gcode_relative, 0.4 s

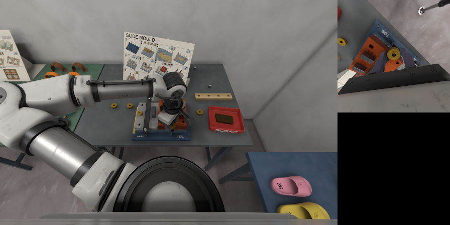R 535 -12 109, 0 1 -100, -82 57 0, 43. Base. Head 0 54. Camera 243 0 609, 58 0 -81, 0 -100 0

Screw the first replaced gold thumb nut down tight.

G91 G1 X0.0 Y0.2 Z0.2 A-0.4 B-0.1 C19.1 S2.7
